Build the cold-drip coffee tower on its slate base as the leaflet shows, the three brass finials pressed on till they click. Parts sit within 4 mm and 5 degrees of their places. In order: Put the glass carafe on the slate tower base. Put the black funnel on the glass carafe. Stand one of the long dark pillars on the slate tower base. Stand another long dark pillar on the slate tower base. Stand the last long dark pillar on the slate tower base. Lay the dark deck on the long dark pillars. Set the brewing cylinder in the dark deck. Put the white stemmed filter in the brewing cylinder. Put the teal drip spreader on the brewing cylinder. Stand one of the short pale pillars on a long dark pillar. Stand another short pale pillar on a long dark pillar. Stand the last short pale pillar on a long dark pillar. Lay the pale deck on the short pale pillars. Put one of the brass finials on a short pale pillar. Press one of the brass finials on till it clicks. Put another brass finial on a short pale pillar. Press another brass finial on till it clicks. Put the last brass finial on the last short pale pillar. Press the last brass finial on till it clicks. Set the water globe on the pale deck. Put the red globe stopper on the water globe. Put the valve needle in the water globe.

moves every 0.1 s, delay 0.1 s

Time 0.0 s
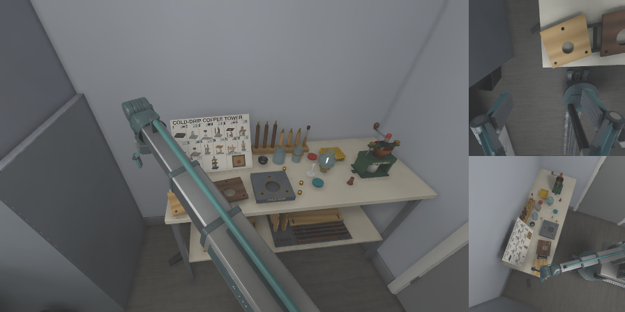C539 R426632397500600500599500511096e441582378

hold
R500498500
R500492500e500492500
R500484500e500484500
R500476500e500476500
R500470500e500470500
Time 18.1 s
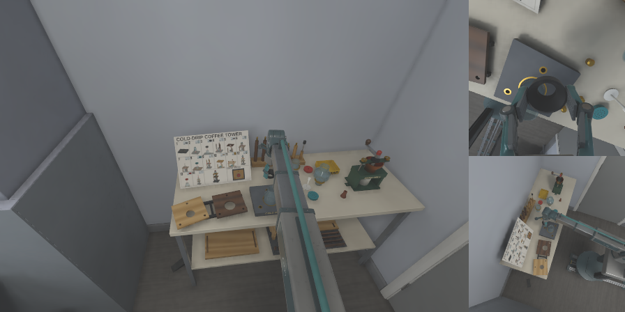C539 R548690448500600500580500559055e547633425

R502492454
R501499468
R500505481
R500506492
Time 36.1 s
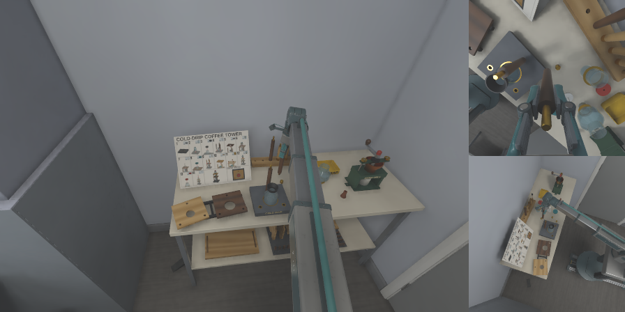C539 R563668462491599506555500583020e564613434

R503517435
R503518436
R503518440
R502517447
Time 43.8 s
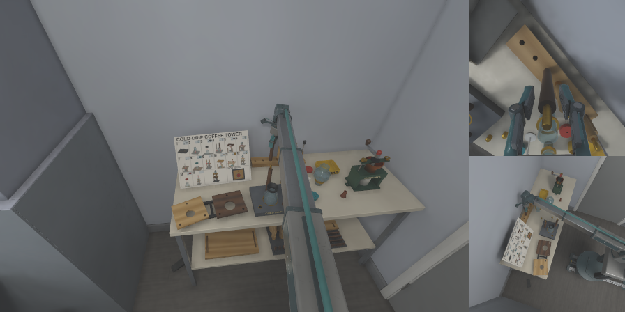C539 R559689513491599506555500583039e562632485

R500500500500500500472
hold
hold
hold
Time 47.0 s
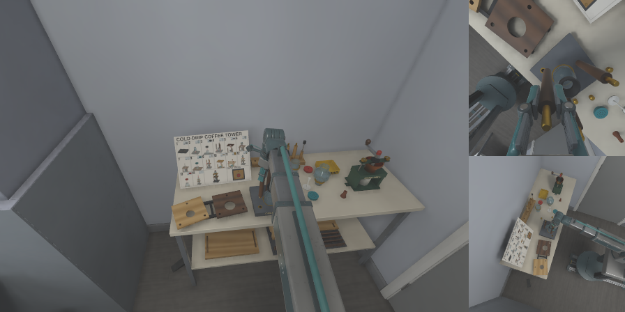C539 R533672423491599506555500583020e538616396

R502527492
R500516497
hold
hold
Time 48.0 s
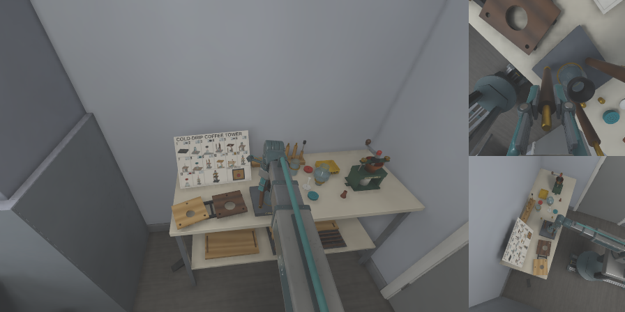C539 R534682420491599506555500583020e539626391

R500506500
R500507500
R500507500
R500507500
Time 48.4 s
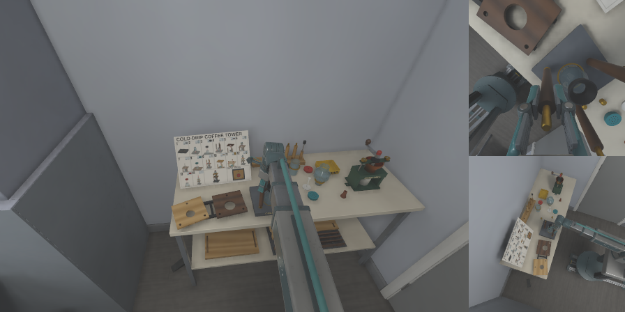C539 R534684420491599506555500583020e539628391

R500506500
R500506500
R500506500
R500506500
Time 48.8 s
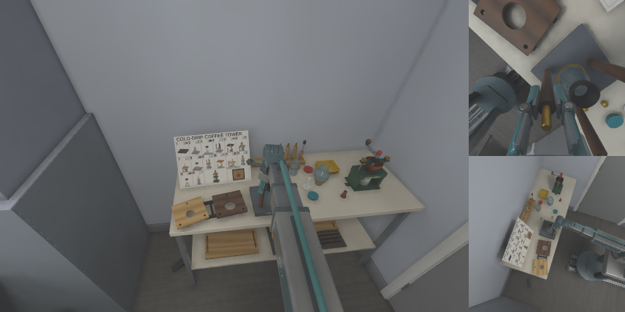C539 R534687420491599506555500583020e539630391

hold
hold
hold
R500501500500500500515
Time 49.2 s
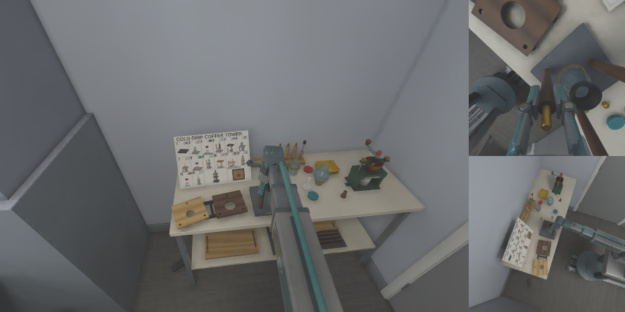C539 R534688420491599506555500583020e539631391

hold
hold
hold
hold
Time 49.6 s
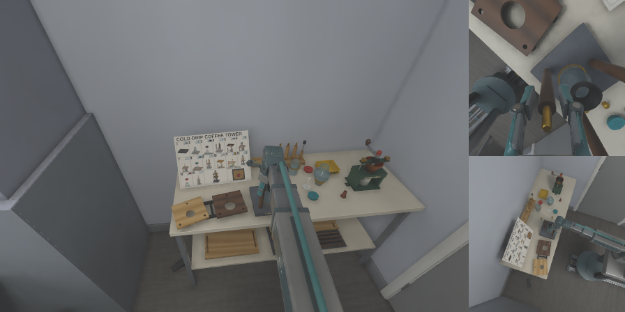C539 R534688420491599506555500583036e539631391

hold
R500495500
R500485500
R500474500
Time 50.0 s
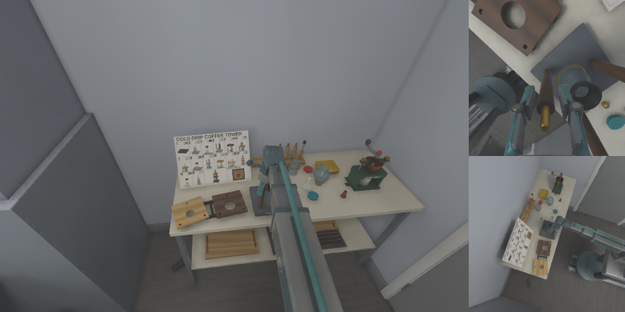C539 R534687420491599506555500583036e539631391

R500466500
R500462500500499500500
R499460500500498500500
R497464500499495499500
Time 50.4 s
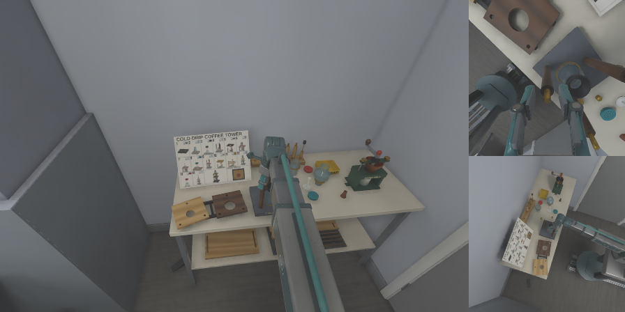C539 R534675420491599506555500584036e539622391

R492471499499492499500
R485485498499489499500
R476502496499487499500
R467518495499485498516
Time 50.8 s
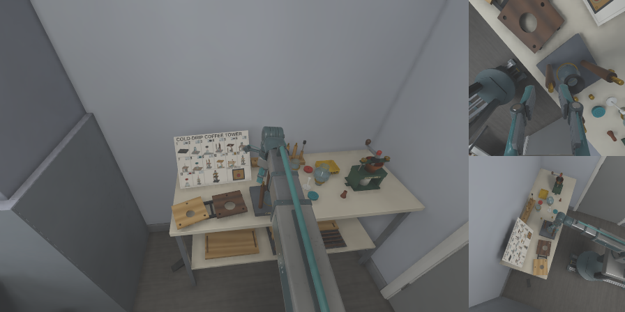C539 R530666419492600504546500589036e536612392

R460531494499482498500
R456538493499480498500
R454540492499480498500
R455541491500480498500
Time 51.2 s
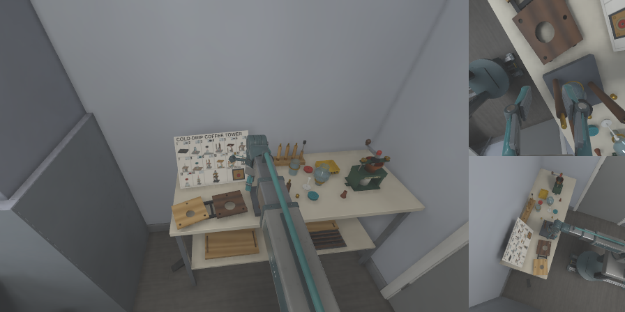C539 R516677417494600501525500597052e525620392

R457543490500480498500
R463547491500480498500
R471552493500480498500
R481555496500480498500
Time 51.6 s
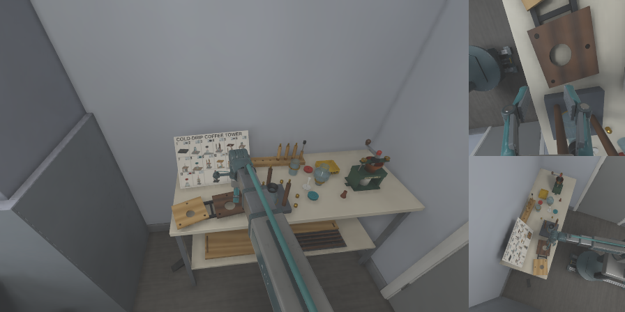C539 R501693414497600500500500600052e510633390

R490555498500481498500
R496548499500484498500
R499536499501488499500
R500522499501493499500
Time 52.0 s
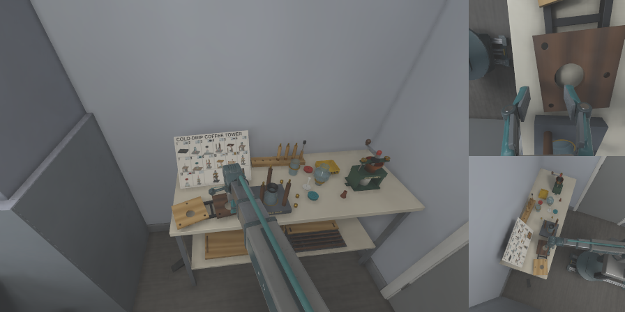C539 R498712413500600499478501598052e504649389

R500510500
R500504500500499500500
hold
hold
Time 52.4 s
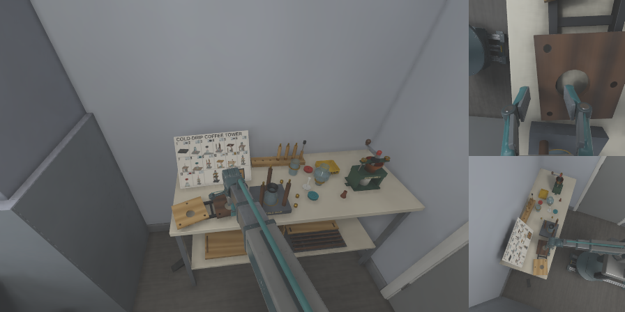C539 R498716413501600500474500596052e504654389

hold
R499506500
R499512501
R499515501
R500514501
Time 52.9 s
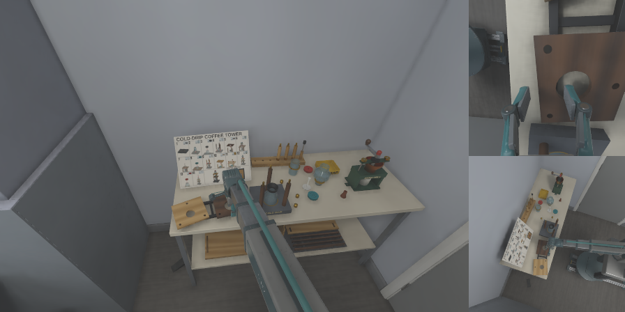C539 R497717413500600500474500596052e504656389

R500509500
hold
hold
R500500500500500500469
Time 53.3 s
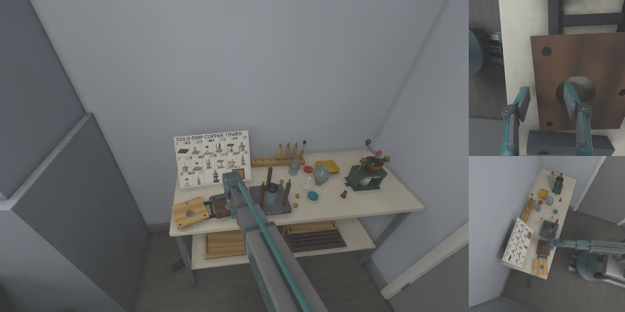C539 R497722413500600500474500596052e504659390

hold
hold
hold
hold
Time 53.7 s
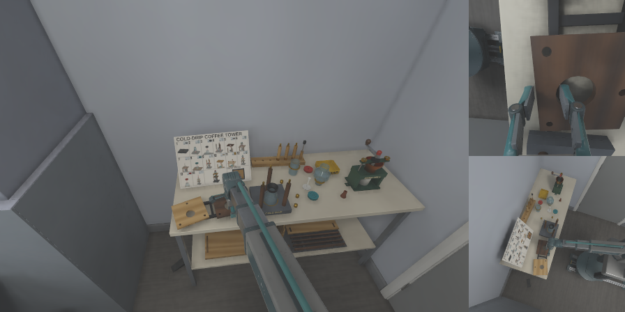C539 R497722413500600500474500596033e504659390

hold
R500498500
R500490500
R500479500
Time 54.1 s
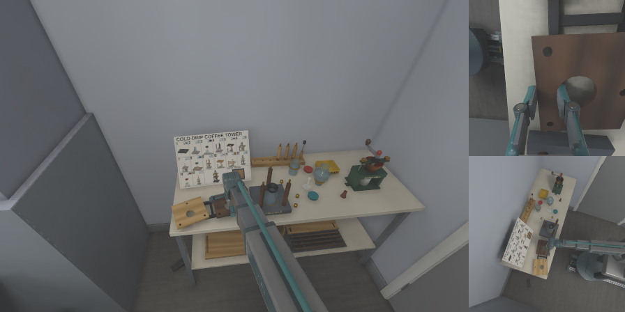C539 R497722413500600500474500596029e504659390

R500464500500501500500
R500452500
R500443500500502500500
R500439500
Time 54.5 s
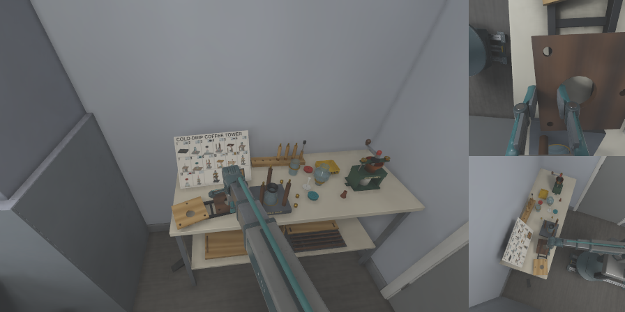C539 R497711413500600500474500597029e504650389

R501438500500502500500
R504438501
R510440503500502500500
R518442505
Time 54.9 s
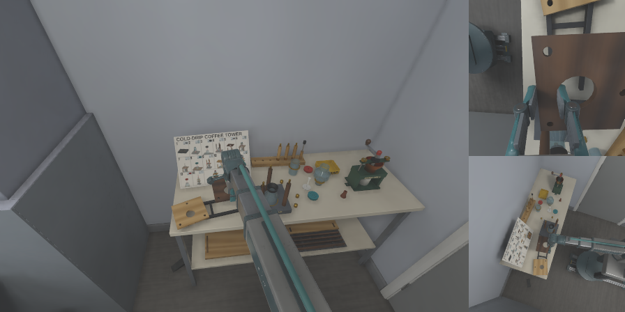C539 R498688413500600500476500597029e504631389

R528448508500502500500
R537454511
R545462514500502500500
R551467515
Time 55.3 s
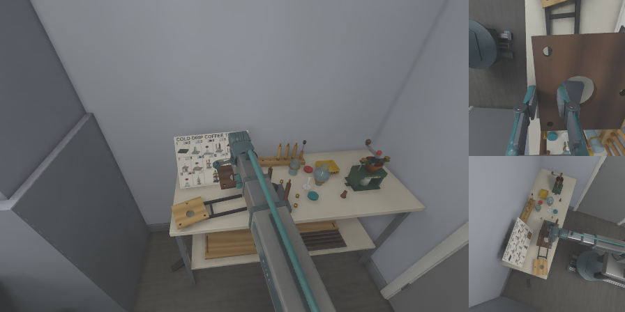C539 R507669416500600500479500598029e512615392

R555474515500502500500
R557480513
R558493509501503500500
R557506504501504499500
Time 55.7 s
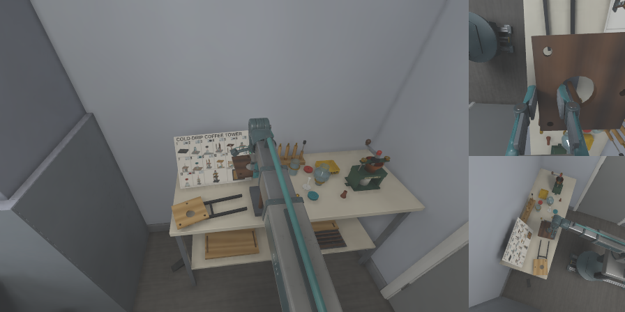C539 R526659421500600499481501598029e528606397

R553517499501505499500
R546521496500505499500
R532521496500504500500
R518518497500503500500
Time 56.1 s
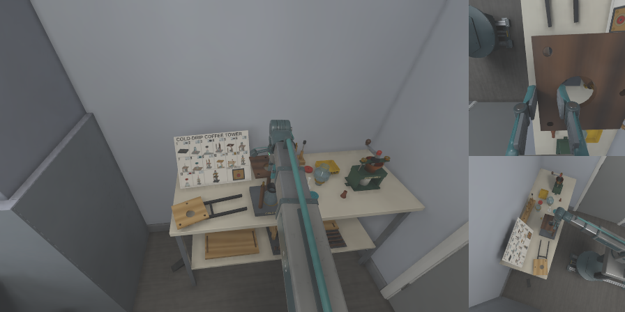C539 R545663421500600500486500599029e544609397

R507512499
hold
R501501500
hold
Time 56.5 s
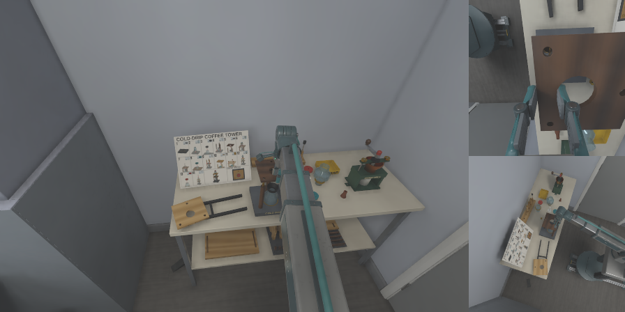C539 R550668421500600499488501599029e548614396

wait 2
R500502500
R500504499
R500506499
R500506499
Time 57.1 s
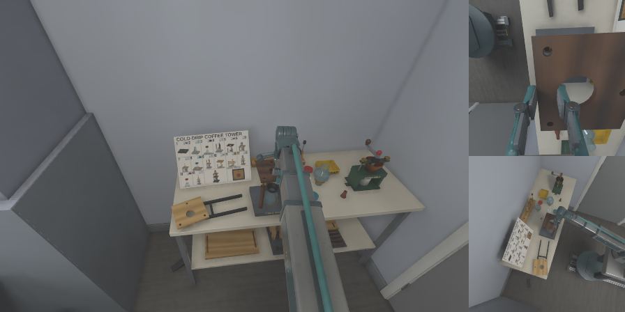C539 R550669421500600499488501599029e548614396

R500506500
R500505500
R500505500
R500505500
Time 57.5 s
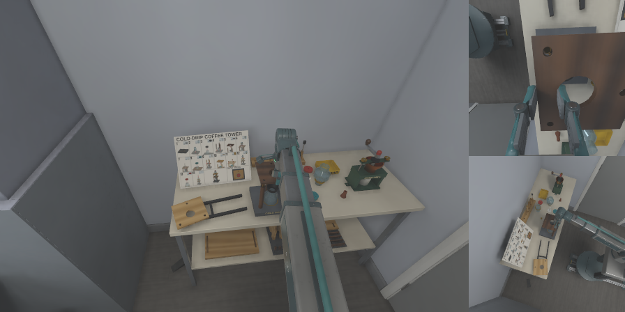C539 R550671420500600499488501599029e548616396

R500506500
R500506500
R500506500
R500506500
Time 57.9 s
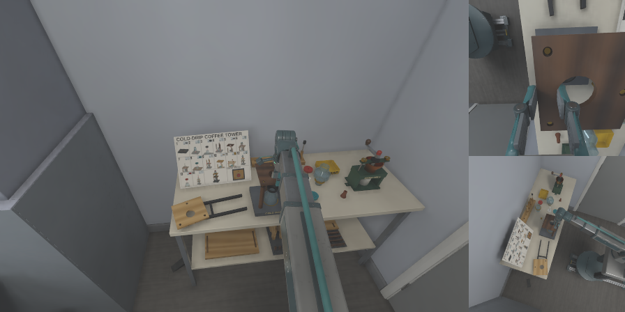C539 R550673420500600499488501599029e548618396

R500506500
R500506500
R500506499
R500506499
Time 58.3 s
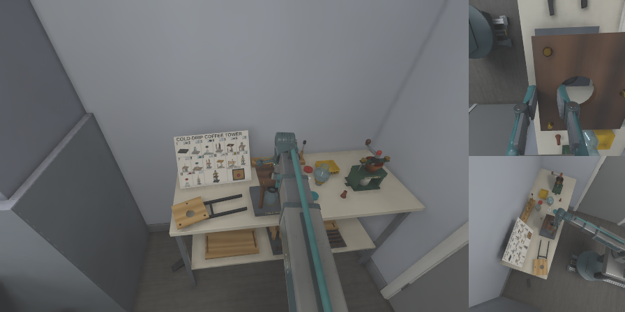C539 R550675420500600499488501599029e548620396

R500506500
R500505500
hold
R500501500
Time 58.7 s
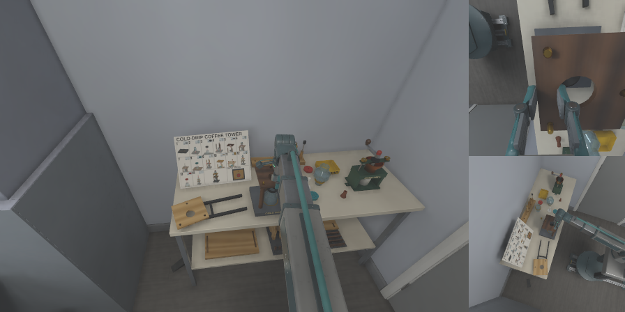C539 R550678420500600499488501599029e548622396

hold
hold
R500501500500500500517
hold
hold
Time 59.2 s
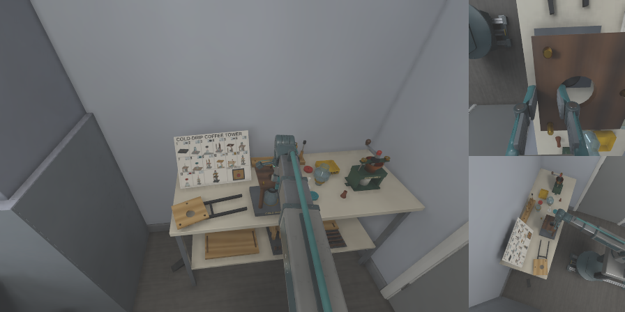C539 R550678420500600500488500599029e548622396

hold
hold
hold
R500494500500501500500
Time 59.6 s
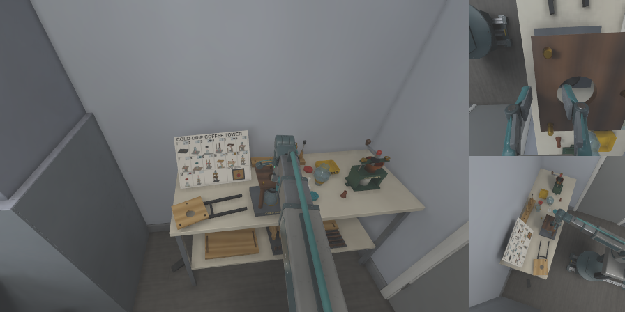C539 R550678420500600500488500599046e548623396

R500485500500502500500
R503477504500504500500
R507473509500507500500
R514477520500511500500
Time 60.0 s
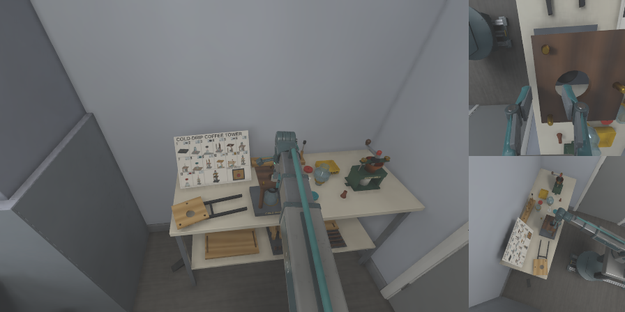C539 R550674421500600500491500600046e548619396

R522487532500513500500
R529497542500515500532
R534503548500516500500
R536506551500517500500
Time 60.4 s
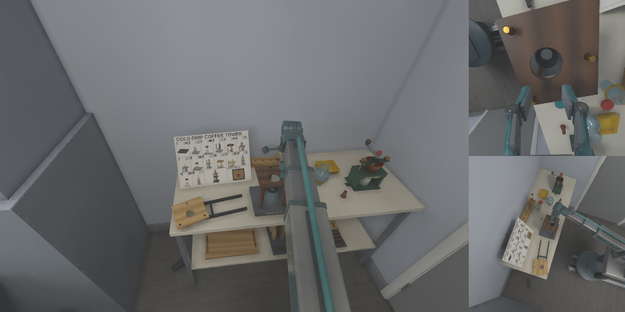C539 R558669433500600500508500600048e554614406

R535507552500517500500
R534508552500517500500
R533510552500517500500
R532512553500516499500
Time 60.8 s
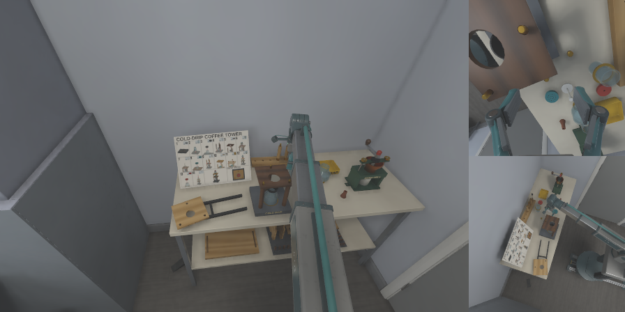C539 R571671451500600499529501596078e566616425

R531513554500515499500
R530515554501514499500
R529516553501513500500
R528522551501513500500
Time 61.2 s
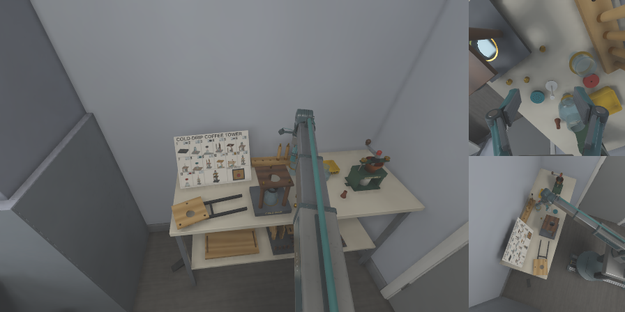C539 R582676470500600499547500588078e576620444

R525530548500513500500
R520538540500514500500
R515544529500513500500
R509543518501512500500
